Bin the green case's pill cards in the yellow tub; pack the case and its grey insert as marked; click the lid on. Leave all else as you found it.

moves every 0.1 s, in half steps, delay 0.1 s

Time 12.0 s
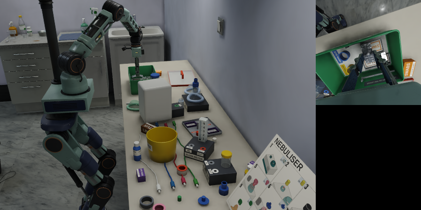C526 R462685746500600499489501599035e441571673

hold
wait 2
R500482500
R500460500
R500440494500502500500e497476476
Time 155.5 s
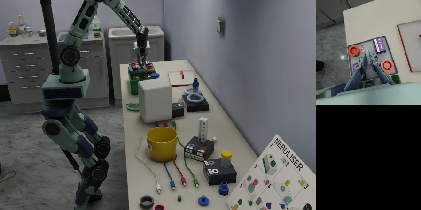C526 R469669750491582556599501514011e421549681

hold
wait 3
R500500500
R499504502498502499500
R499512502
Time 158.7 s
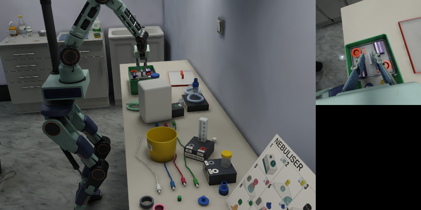C526 R470673751492583555599501513028e424550682

R500466500
R502478501
R500490500
hold
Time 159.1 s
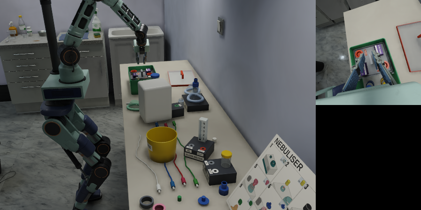C526 R469665751492583555599501513028e419547681

hold
hold
B500502500
B502506500
B504512500
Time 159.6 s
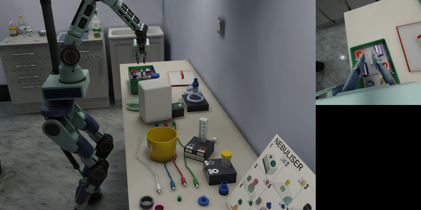C526 R469665751492583555599501513028e418547681

B507519500
B509525500
B510529500
B510532500
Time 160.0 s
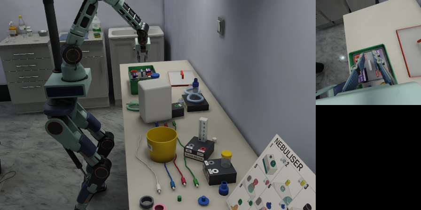C526 R471665759492583555599501513028e421547689

B511534500
B512534500
B511532500
B510530500
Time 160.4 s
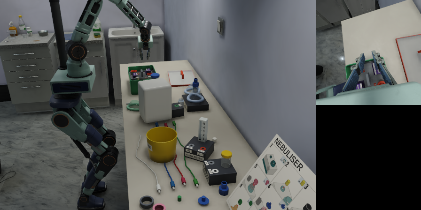C526 R475665774492583555599501513028e424547704

B509527500
B508522500
B505516500
B503510500
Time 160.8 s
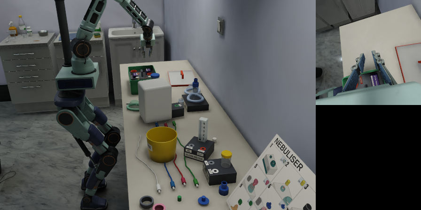C526 R478665786492583555599501513028e428547716

hold
hold
hold
hold
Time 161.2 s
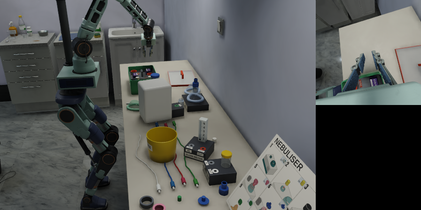C526 R479665788492583555599501513028e428547719

hold
hold
R516500493496500499510
R537502487490502499500
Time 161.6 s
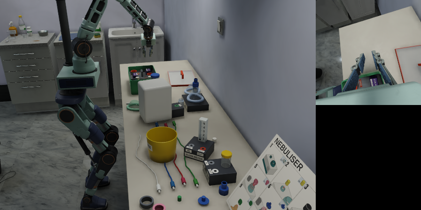C526 R479665788492583555599501513028e428547719

R558506481484504497500
R576510475480504496500
R587514471476504498500
R592522468474504497500
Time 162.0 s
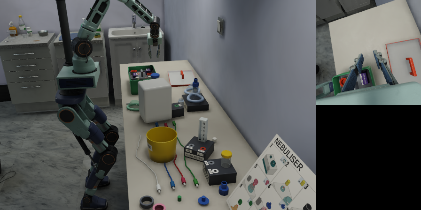C526 R493666783494590544599501511038e432550722

R594526466474504497500
R594530466474504497500
R592534468474504497500
R590536471475506495500
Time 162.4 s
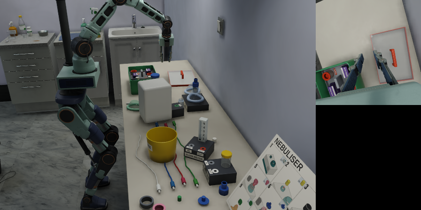C526 R514672776496597526600501508038e442561731

R585534470475506495500
R578534472477504496500
R568530479480502496500
R554526483484502497500
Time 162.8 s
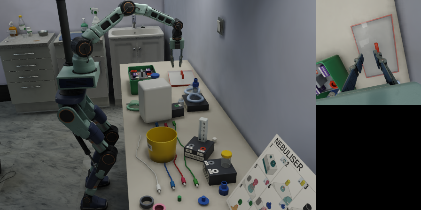C526 R532680770498600508600501505038e453577738

R539518488490502497500
R526512491494502498500
R512506495
R506502500498500499500
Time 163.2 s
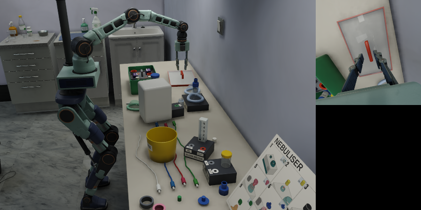C526 R539684767499600501600501504038e459589740

hold
R499500502
hold
hold
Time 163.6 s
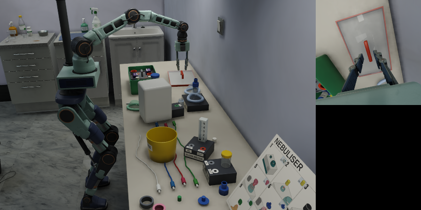C526 R539684767500600500600500504038e459590741

hold
hold
R500514500
R500530500502500501500
R500542500
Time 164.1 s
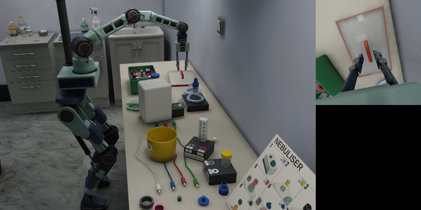C526 R539686767500600500600500504038e459590741

R501542498
R500536500
R500528500
R500520500
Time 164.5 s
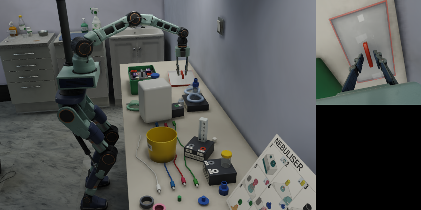C526 R539694767499600501600501504038e461595741

R500514500
R502506501
R500502500
hold
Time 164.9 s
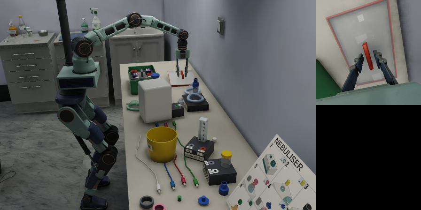C526 R539697767499600501600501504038e461596741

R500500500500500500468
hold
hold
hold
hold
